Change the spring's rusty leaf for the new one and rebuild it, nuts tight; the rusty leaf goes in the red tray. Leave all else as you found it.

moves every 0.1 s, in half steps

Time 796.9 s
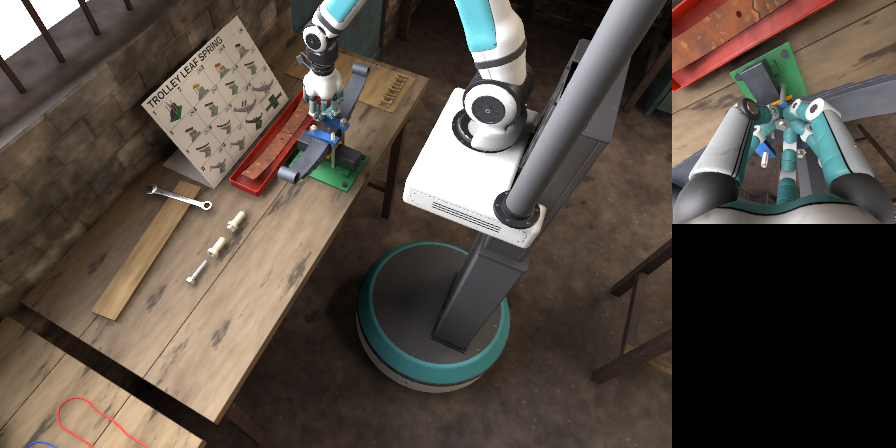C557 R487724488500600500596500472011t500485645i512495644m510508644r501514644l485494645e542581457

Ri492503495l510503494
R504494499500498500500t500503498i496502498m496496496r501497498l505502497
R504494499500496500500t500499500i499500500m500501500r499500500l500501500
Ri501500500l499500500
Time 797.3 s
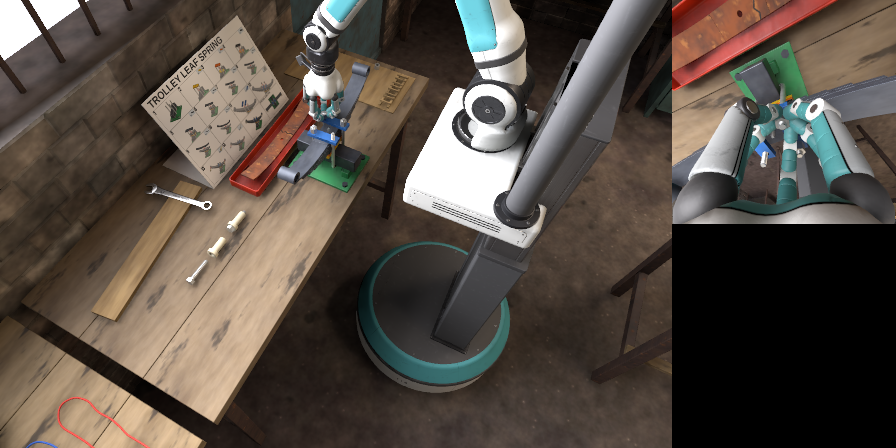C557 R487724488500600500596500473014t500484646i513494644m510509644r501515644l484494646e542581457

R504496499500496500500m500501500r499501500
R504498499500496500500t500500499i501500500m500501500l499500500
R503498501500496500500t500499500i501500500m501501500r499502500l499500500
R503498501500470500500t500496500i504499500m502503500r497503500l496499500
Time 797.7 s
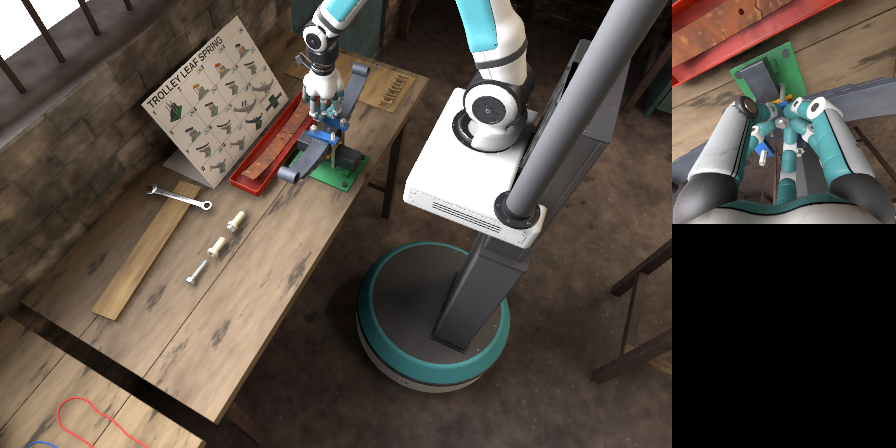C557 R487724488500600500598500478017t500483646i514494644m511510645r499516644l482494646e542581457

R503498501500430500500t500496500i504499499
R502498499500404500500i502499500
R502498499500396500500t500498500i502500501m501504501r494502501
R503498501500396500500t500498501i503500502m501505502r492501502
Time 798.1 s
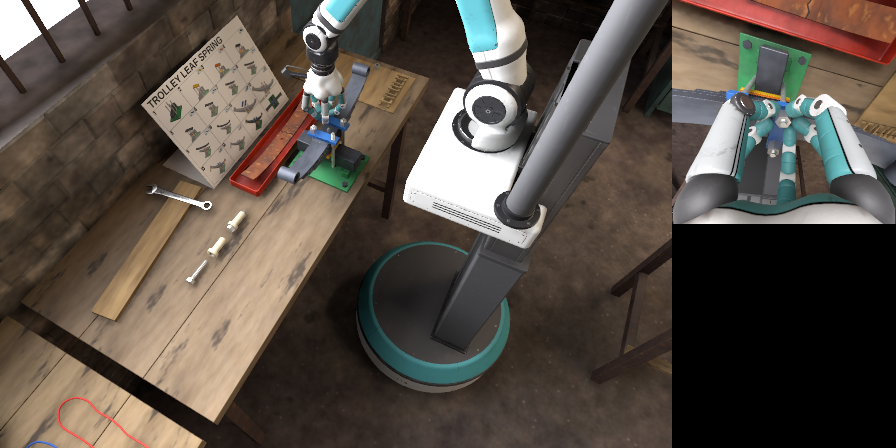C557 R487724488500600500588500548024t500479646i518493645m513513645r495519644l479493646e542581457

R503500501498398501500i504500502m501505502r492501502l499500501
R503500501498398501500r494500502
R503498501500396500500m500503501
R503498501501396502500
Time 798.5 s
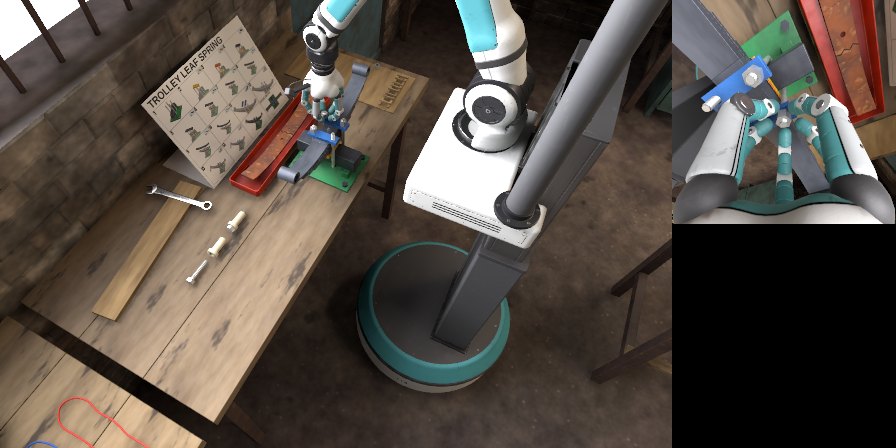C557 R487724488500600500528500596029t500477647i521493646m513518647r488519647l478493647e542581457

R502498499500398500500r499500500
R504498499500398500500r499500500
R503498501500396500500
R503498501500396500500
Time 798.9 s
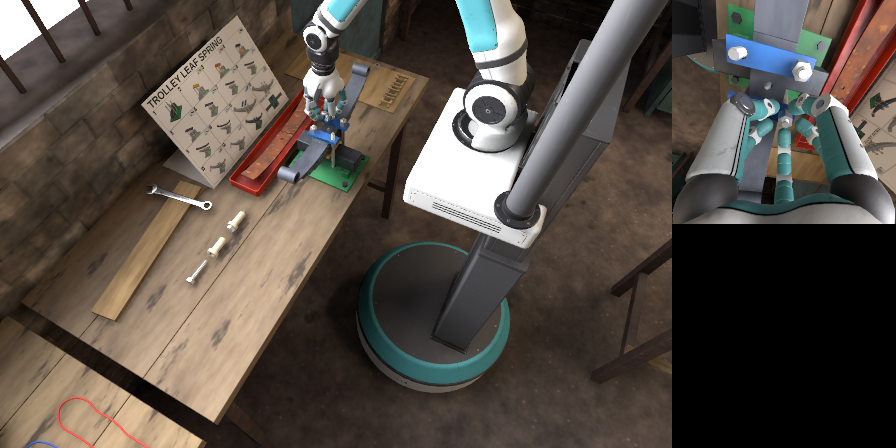C557 R487724488500600500451500587030t500477647i521493646m513519647r487519647l478493647e542581457

R503498501500396500500
R502498499500398500500
R502498499500398500500
R503498501500396500500
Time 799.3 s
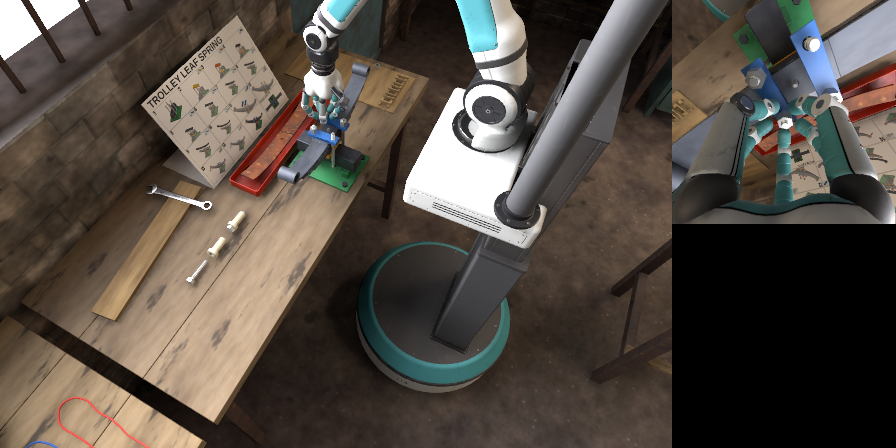C557 R487724488500600500404500527030t500477647i521493646m513519647r487519647l478493647e542581457

R503498501500396500500
R503500501500398500500
R502500499500398500500
R502498499500396500500
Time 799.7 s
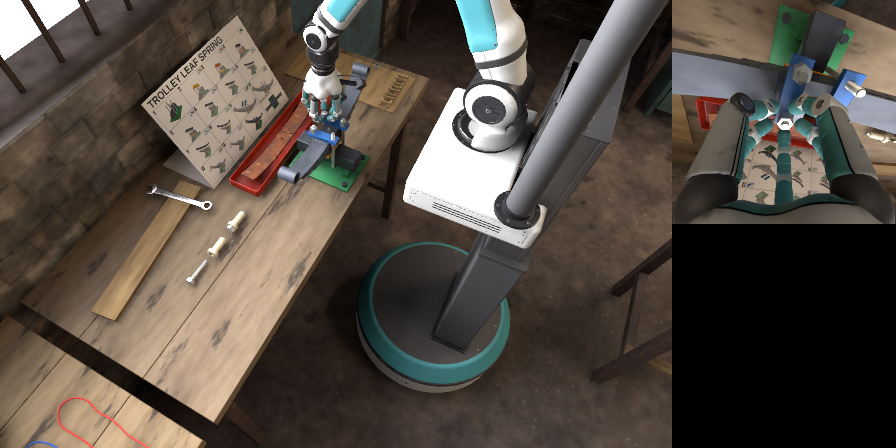C557 R487724488500600500413500451030t500477647i521493646m513519647r487519647l478493647e542581457

R503498501500396500500
R504498501500396500500
R504498501500398500500
R502498499500398500500
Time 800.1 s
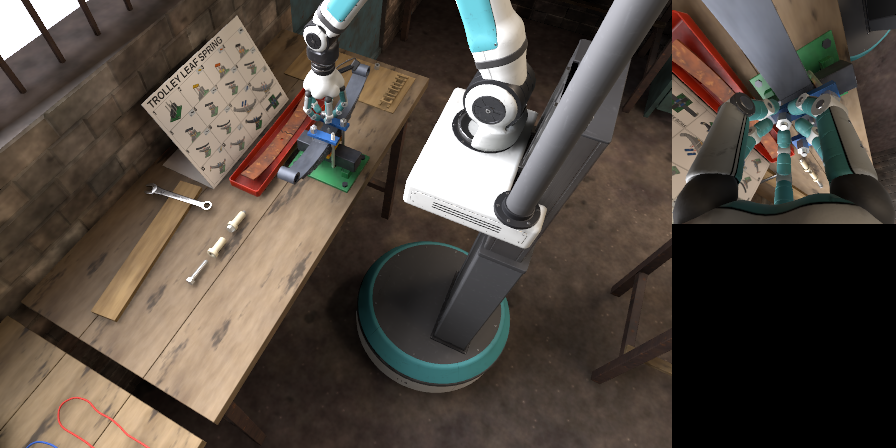C557 R487724488500600500473500404030t500477647i521493646m513519647r487519647l478493647e542581457

R502498499500396500500
R503498501500400500500
R503498501501410502500
R503500501501426502500
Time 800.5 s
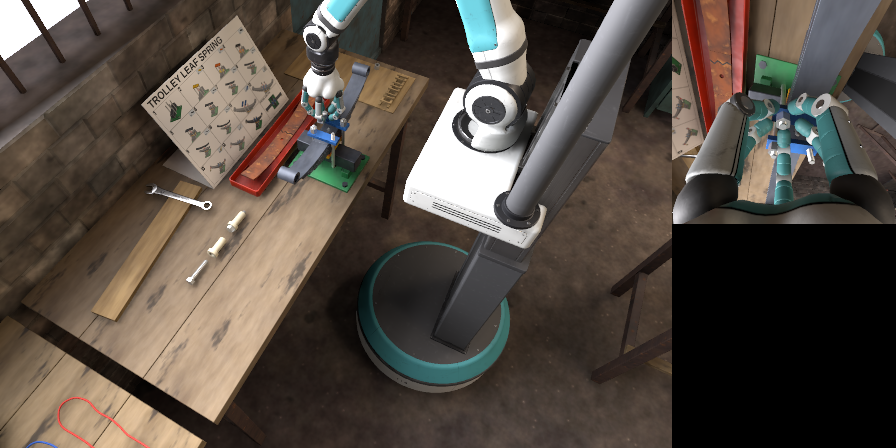C557 R487724488500600500543500410030t500477647i521493646m513519647r487519647l478493647e542581457

R502498499500460500500
R502498499
hold
hold
Rt500503500i499501501m499497500r502498500l502501500
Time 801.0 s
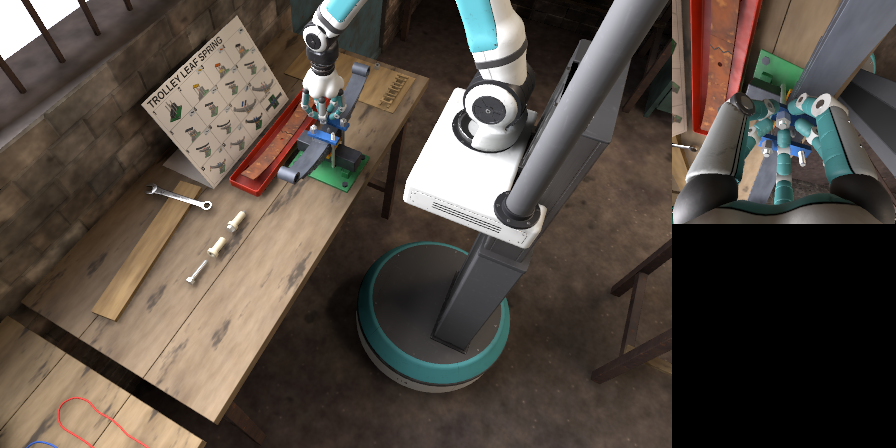C557 R487724488500600500553500415030t500477647i521493646m513519647r487519647l478493647e542581457

R503498501500502500500t500505500i496502501m497495500r503496500l505502500
R503498501500504500500t500505500i496502500r503496500
Rt500506500i494502500m496495500r503495500l505502500
R503500501500502500500t500502499i497501499m498498499r501498499l502501499
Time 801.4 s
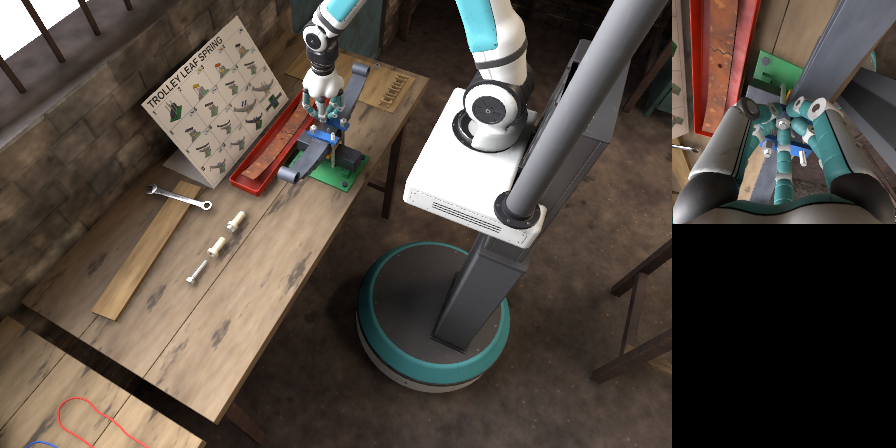C557 R487724488500600500551500414018t500484647i517495647m510513647r490514647l483494647e542581457

R504498501500504500500t500505497i492502496m496494496r504494496l507502496
R504498501t500507495i489503493m493491493r507490493l512504493
R503498501500510500500t500508496i489503493m493491493r507489493l513504493
R503498501500546500500t500505497i493502496m495494496r506492495l511504494
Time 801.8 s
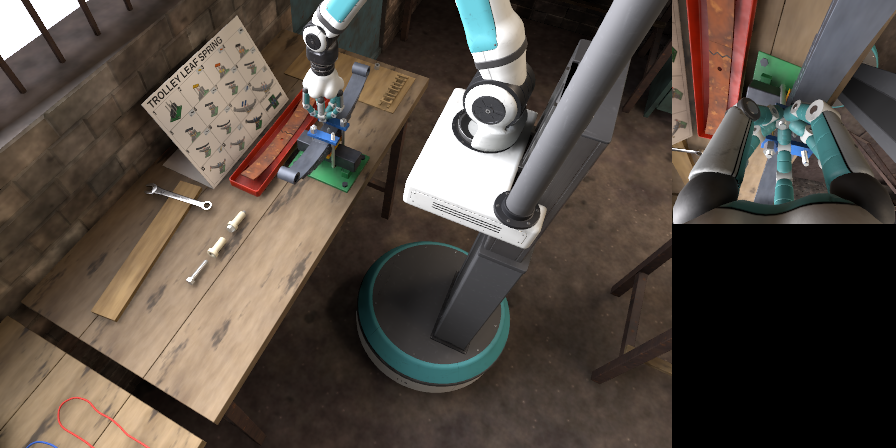C557 R487724488500600500543500410013t500486645i512496644m508511645r491513645l484494646e542581457

R503498501501584502500t500504498i495502498m496495497r504492496l510504495
R503498501501600502500t500505498i494502497m495494496r504491495l510504494
R503496501500602500500t500506497i492503496m494493495r505489494l511505494
R503498501500602500500i491503495m493492494r506488493l513505493
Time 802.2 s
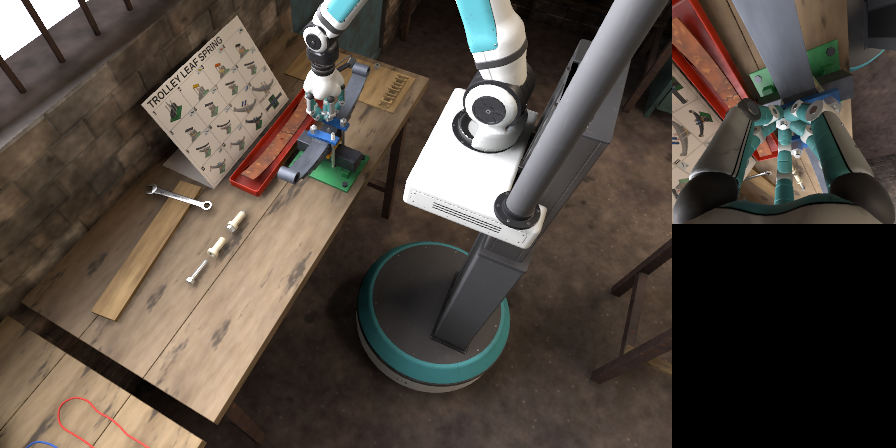C557 R487724488500600500470500405013t500486645i512496645m508511645r492514646l485495646e542581457

R503498501500604500500t500507496i490503494m492491493r506487492l514505492
R503496503500604500500l513505492
R503498503500602500500
R503498503500602500500i490503494
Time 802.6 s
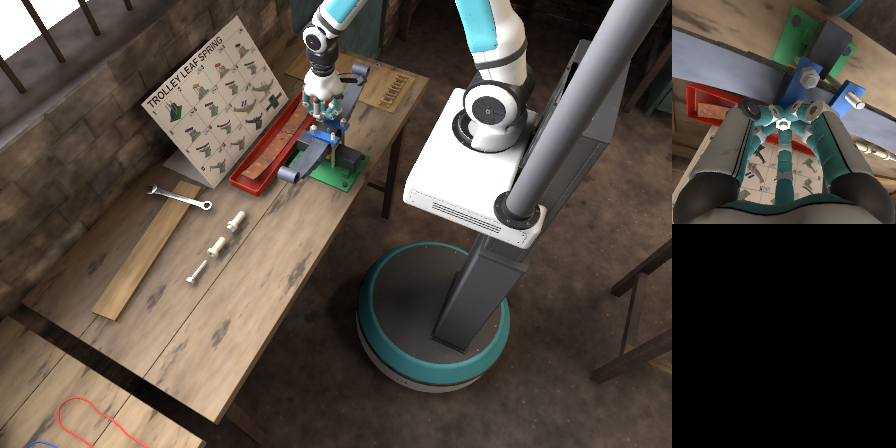C557 R487724488500600500411500454013t500487645i512496645m509511645r492514646l485495646e542581457

R503496503500604500500
R503496503500604500500
R504496505501604502500
R504496505501604502500
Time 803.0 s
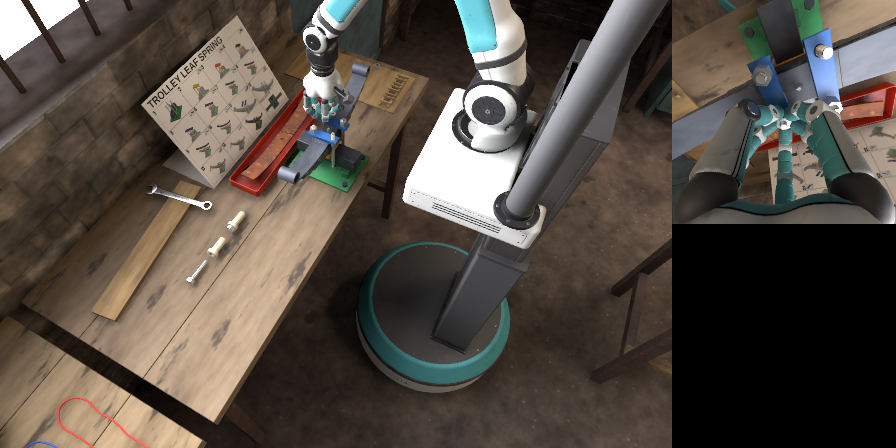C557 R487724488500600500405500531013t500486645i512496645m509511645r492514645l485495645e542581457

R504496505500602500500i490504493m491492493r504486492
R506496504500602500500
R506496504500604500500
R506496504500604500500
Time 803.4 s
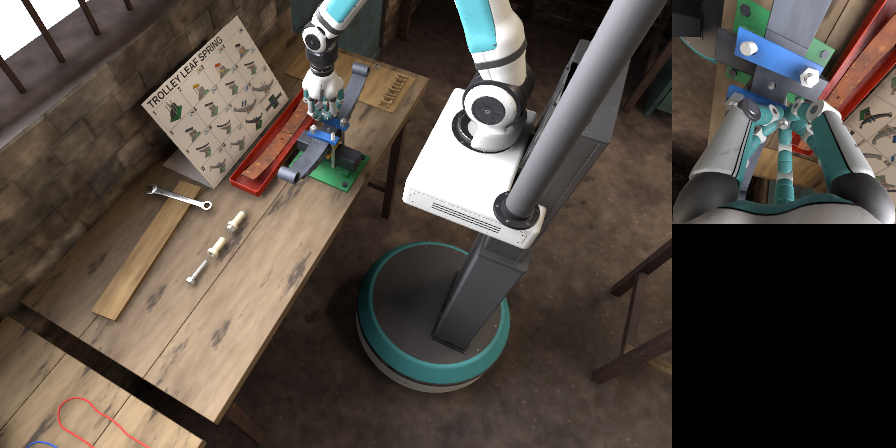C557 R487724488500600500455500589013t500486645i513496644m509510645r492513645l486495645e542581457

R506496504500602500500
R508496504500602500500
R507496502500604500500i490505494r503487493l512507493
R507496502500604500500
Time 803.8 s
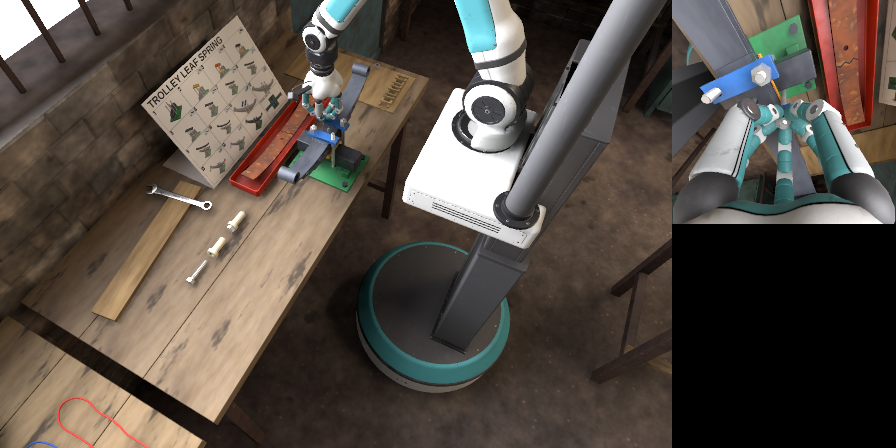C557 R487724488500600500531500595012t500486645i513496644m509510645r492513645l485494646e542581457

R507496502500602500500
R507496502500602500500
R507496502500604500500m491494494l512507492
R506496500500604500500
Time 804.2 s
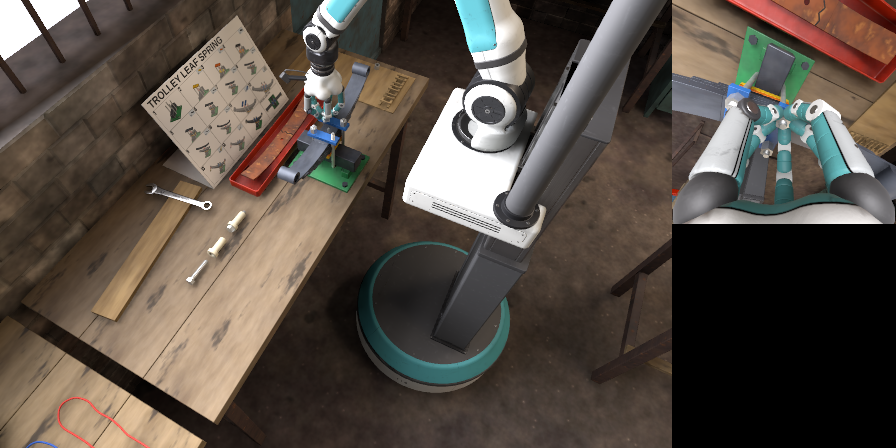C557 R487724488500600500589500545012t500486645i512496644m508510645r492512645l485494646e542581457

R506496500500604500500
R506496500500596500500
R506496500499586498500
R504496501499560498500
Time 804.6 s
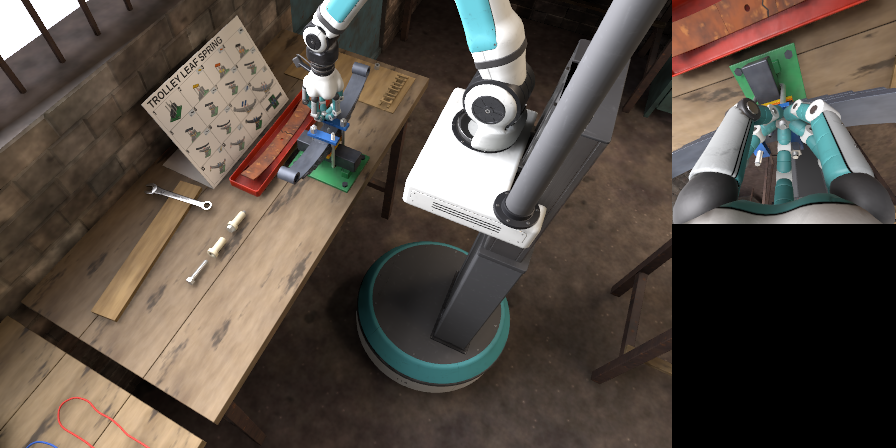C557 R487724488500600500598500478012t500486645i512496644m508510644r491513645l485494646e542581457

R504496501500526500500
Rr503487493l513508492
hold
Rm492494495r505488494
Rt500504498i496502498m496497498r502494497l506504496
R504494501500498500500t500499500i500499500m501500500r500500499l500499500
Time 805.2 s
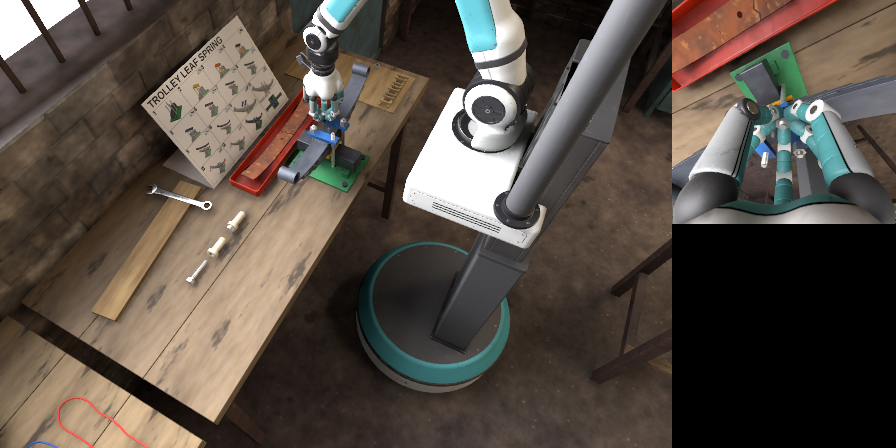C557 R487724488500600500596500472013t500486645i512496645m508511645r491513646l484494646e542581457

R504496501500496500500i501500500r500500499
R504496499500496500500t500499500m500501500r500500499l499500500
R504496499500496500500i501500500m500501500r499501500
R503498501500496500500t500499499i501500499m501502499l499501499
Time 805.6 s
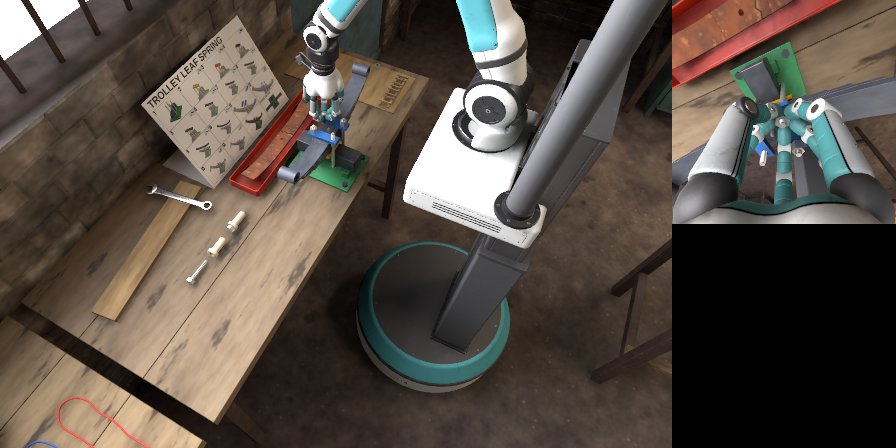C557 R487724488500600500597500475016t500483646i514495645m509512645r490514645l483493647e542581457

R503498501500470500500t500496499i504499499m502504499r497504500l496499499
R502498499500428500500t500496499m502503500r498503500l496499499
R502498499500404500500t500497500i503499500
R503500501500398500500t500498501i503499502m502503502r499501501l498500501
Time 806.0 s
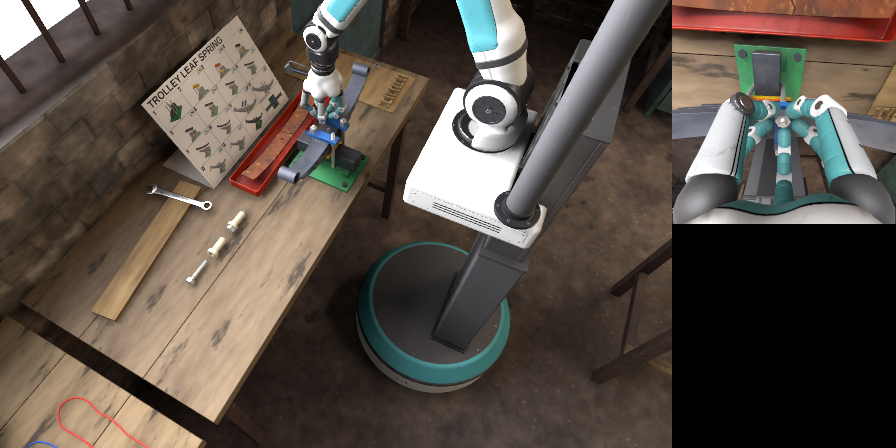C557 R487724488500600500596500530024t500479645i517494644m511515645r488517645l479492646e542581457

R503500501500398500500t500498501i503499502m502503502r499501501
R503498501500396500500t500498501i504499502m502503502r498501501
R503498501500396500500m502502501r499501501
R504498501500398500500
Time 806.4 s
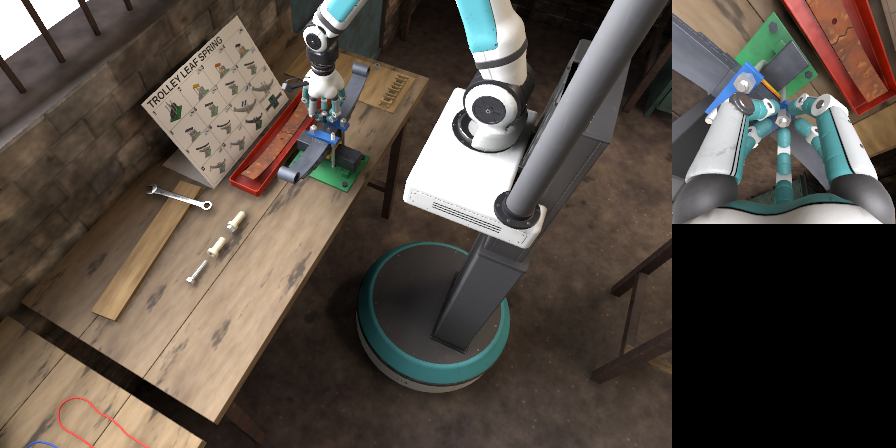C557 R487724488500600500546500589028t500477646i521493646m513518647r487518646l478492647e542581457

R504498499500398500500m501501500
R502498499500396500500
R501498502500396500500
R503498501500396500500
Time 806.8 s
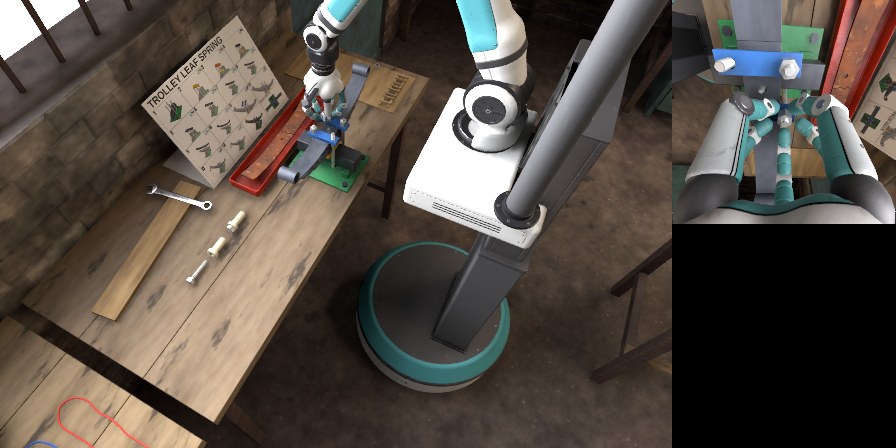C557 R487724488500600500469499595029t500477646i521493646m514518646r487518647l478492647e542581457

R503498501500398500500
R503498501500398500500
R502498499499396498500
R502500499499396498500
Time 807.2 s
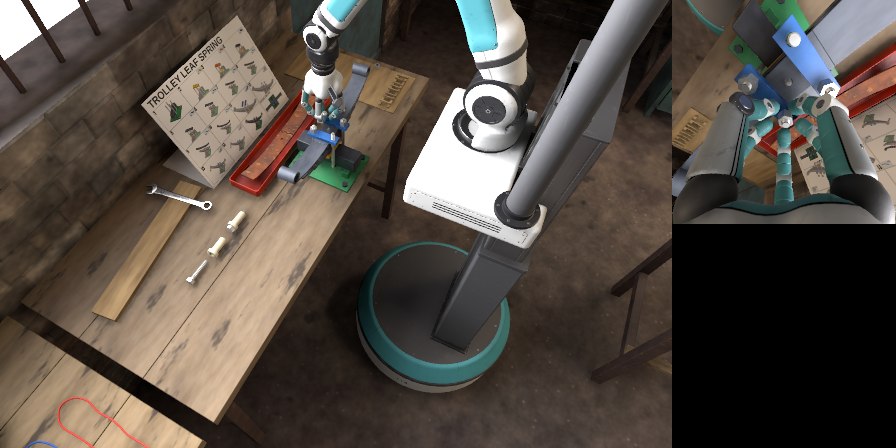C557 R487724488500600500411500545030t500477646i521493646m514518646r487518647l478492647e542581457

R503500501500396500500
R503498501501398502500
R504498499500398500500
R504498499500396500500
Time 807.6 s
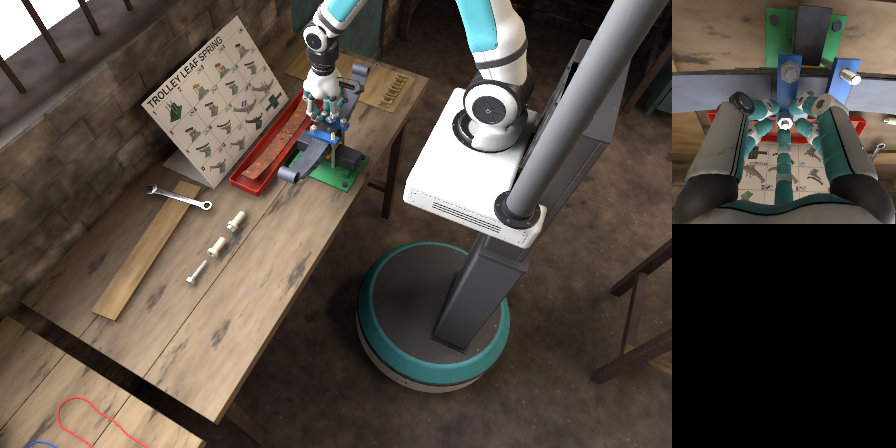C557 R487724488500600500405500469030t500477646i521493646m514518646r487518647l478492647e542581457

R503498501500396500500
R503498501500398500500
R503498501500398500500
R503498501500396500500
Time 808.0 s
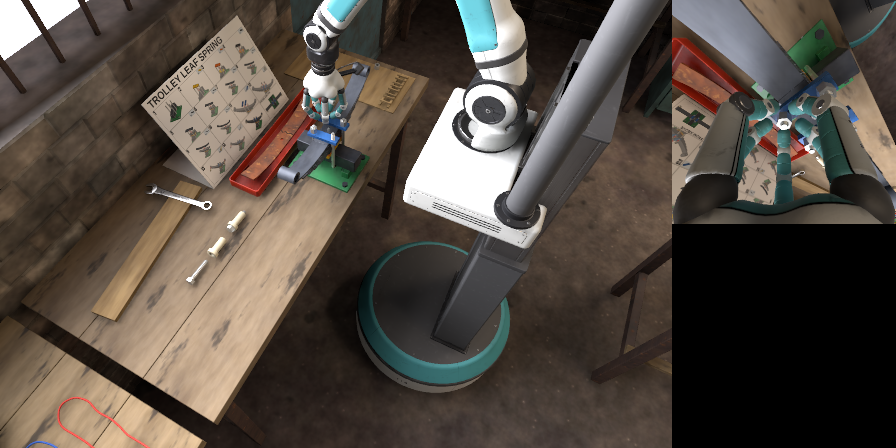C557 R487724488500600500455500411030t500477646i521493646m514518646r487518647l478492647e542581457

R502498499500396500500
R502500499500396500500
R503500501500400500500
R503498501500410500500
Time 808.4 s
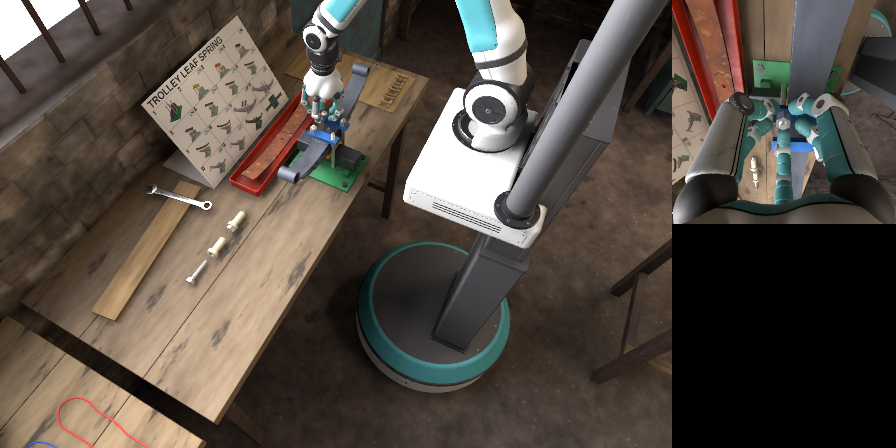C557 R487724488500600500530500405030t500477646i521493646m514518646r487518647l478492647e542581457

R503498501500428500500
R502498499501460502500
hold
hold
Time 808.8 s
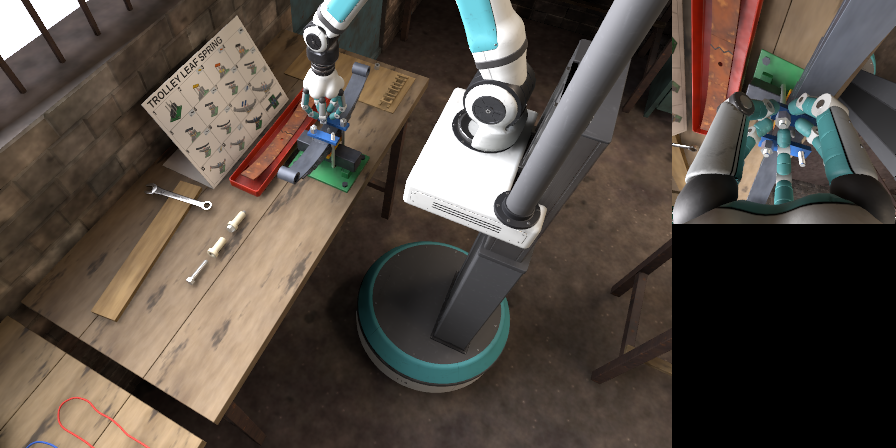C557 R487724488500600500553501415030t500477646i521493646m514518646r487518647l478492647e542581457

Rr501499500
R503498501500504500500t500503501i497501501m497497500r503496500l504502500
Rt500504501i496501501m497496500l505502500
R503498501500504500500t500505500r503495500
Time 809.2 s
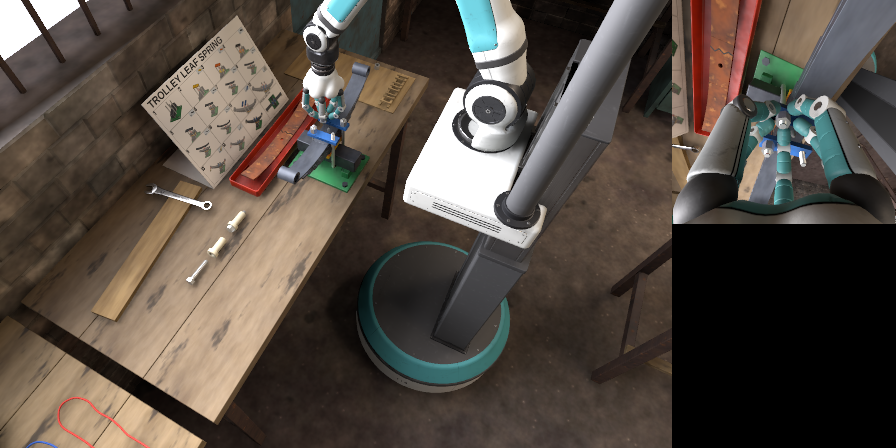C557 R487724488500600500552500414023t500480647i519494647m512516647r489515647l481494647e542581457

Rt500506500i494502500m497496500r503496500l505502500
R503498501498502501500t500503498i495502498m498497498r502497498l504501498
R504500501498504501500t500507496i489504493m494491494r507491493l511504494
R504500501500504500500t500508494i487504491m492490492r508488491l514505491
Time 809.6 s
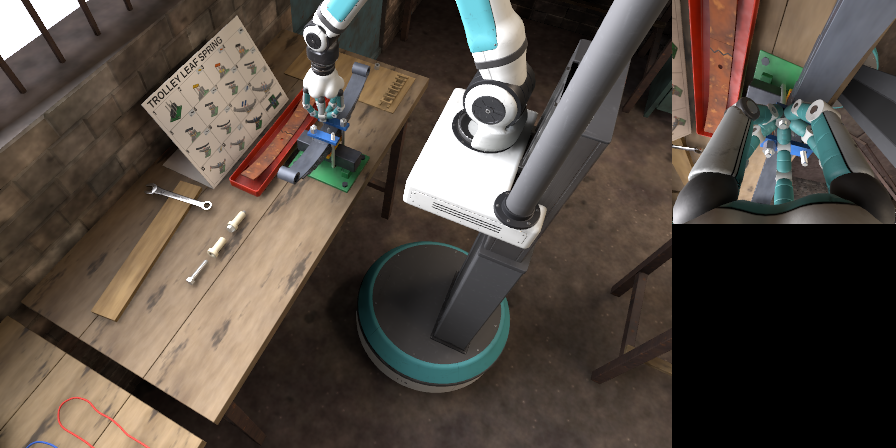C557 R487724488500600500549500413014t500485645i513496645m509511644r491513646l484495646e542581457

Rt500508496m493491494r508488492
Rt500512493i485505490m490487490r511484488l519506487
Rt500509495i488504493m492490493r509487491l516505490
Rt500511494i486504491m491488491r510485489l518505489
R503496501500506500500t500513492i483505488m489486488r512482486l522506486
R503496501500532500500t500514491i482506487m488485487r513481485l523506484
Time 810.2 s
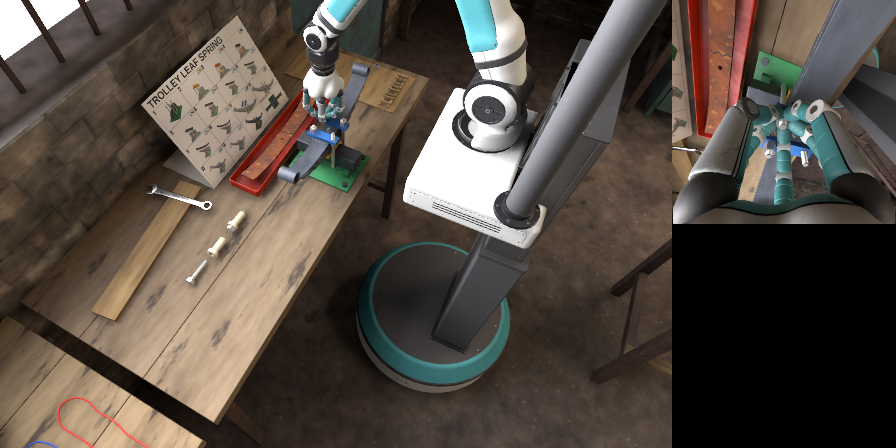C557 R487724488500600500547500412012t500486645i512496644m508510644r492512645l485496645e542581457

R503496501500560500500t500511493i485505490m490488490r511484488l520505487
R503496501500572500500t500509495i488505492m491490492r508485490l518503489
R503496501500576500500t500511494i485506491m489489491r509483489l520504488
R503496501500576500500t500512493i483507489m488487489r510481487l522504486
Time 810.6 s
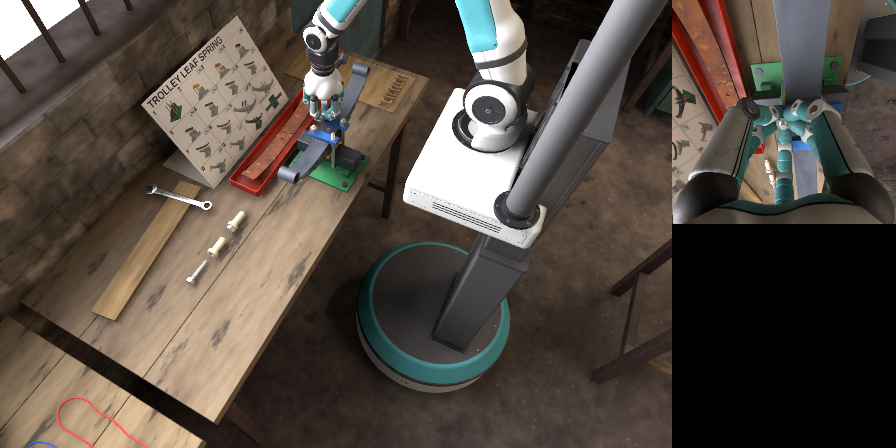C557 R487724488500600500498500400012t500486645i512495644m509510644r493513645l485496645e542581457

R503496503500576500500t500513492i482507487m487486487r510480485l523504485
R503496503500576500500
R503496503500576500500m486486487r510479485
R503496503500576500500
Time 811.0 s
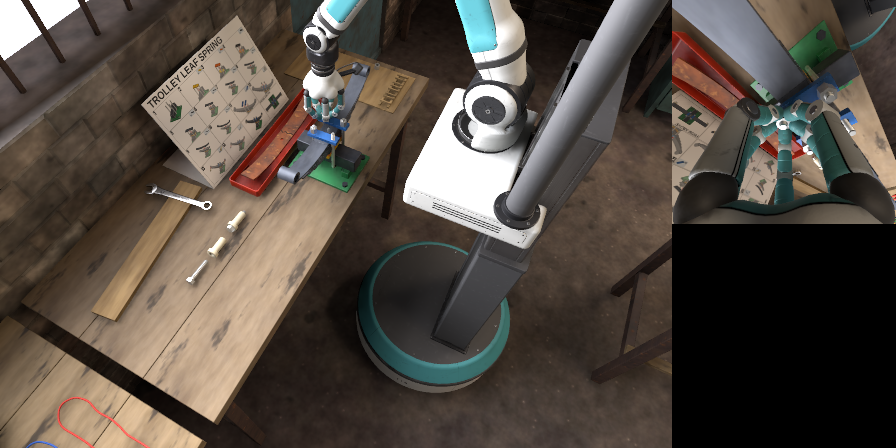C557 R487724488500600500444500417012t500486644i512496644m509510644r493513645l485496645e542581457

R503496503500576500500
R503496503500574500500
R503494503500574500500
R503494503500576500500
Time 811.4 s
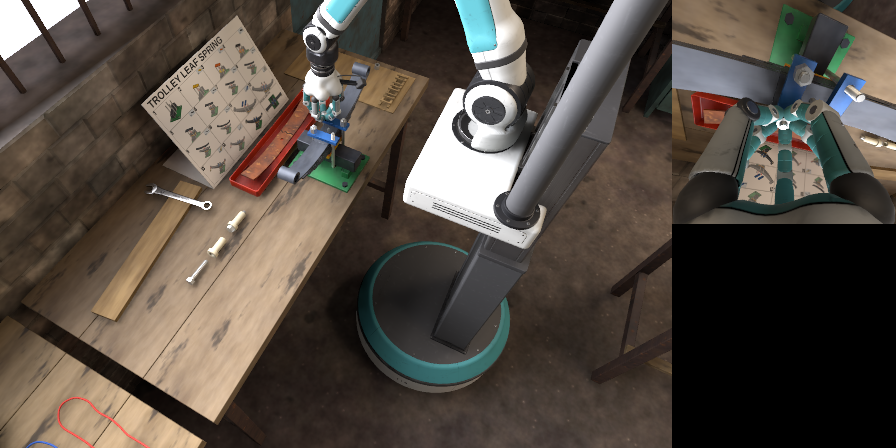C557 R487724488500600500408500461012t500486644i512496644m509510644r493513645l485496645e542581457

R504496505500576500500i482508487r509479485l524503484
R504494505500576500500
R506494504500576500500
R506496504500576500500m485487487r508478485l523503485
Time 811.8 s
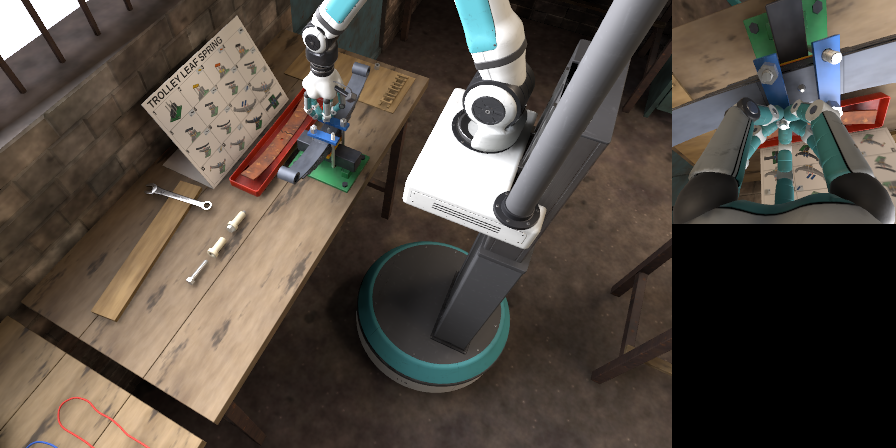C557 R487724488500600500402500518012t500486645i512496644m509510644r493512645l485495645e542581457

R506494504500576500500
R506494504500576500500
R506494504500576500500
R506494504500576500500
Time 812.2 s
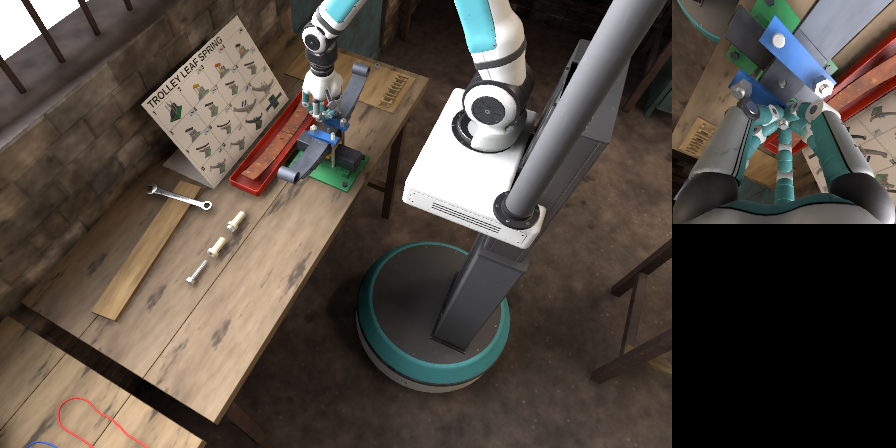C557 R487724488500600500427500569012t500486645i512495644m509510644r493512645l485495645e542581457

R506494504500576500500
R508494504500576500500i482510487m484488487r506478485
R507494502500576500500
R507494502500578500500
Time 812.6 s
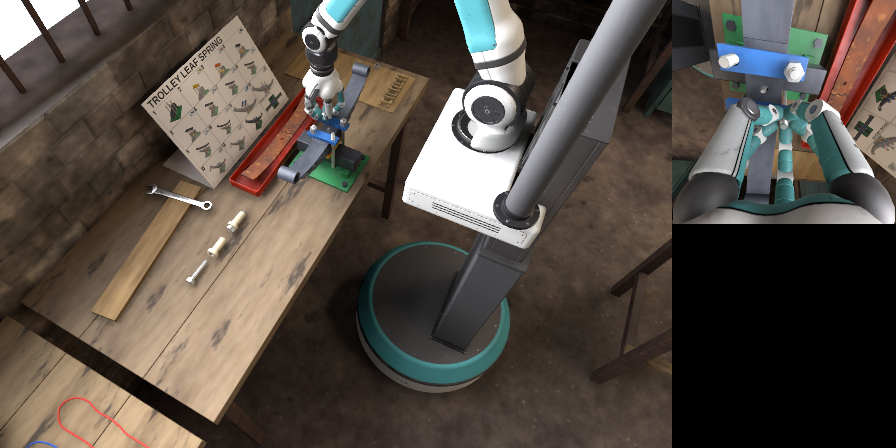C557 R487724488500600500476500597011t500486645i512495644m510509644r494512645l485495645e542581457

R507494502500578500500m483489487r505477486l524502484
R507494502500576500500
R507494502500576500500i484512487m482490487r504476485l521506485
R507494502500576500500
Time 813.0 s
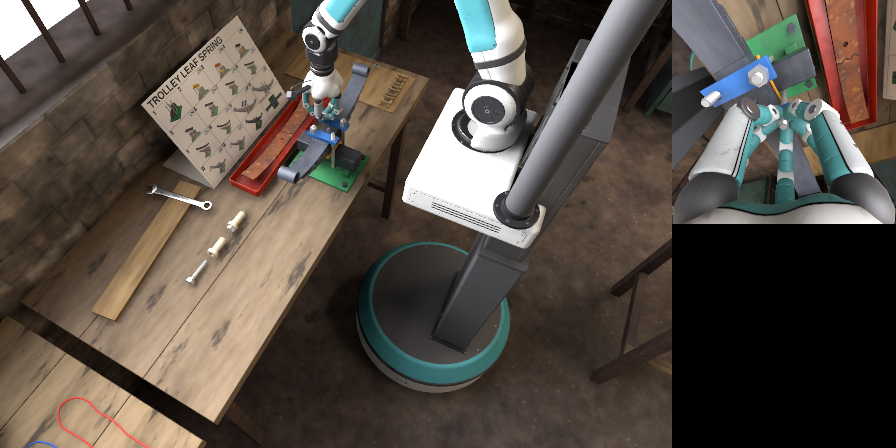C557 R487724488500600500534500594011t500486645i512494644m510508644r495513645l488493644e542581457

R507494502500576500500
R507494502500578500500i484513488m481490488r503475485l521507486
R507494502500574500500
R507494502500556500500t501513492r502474484
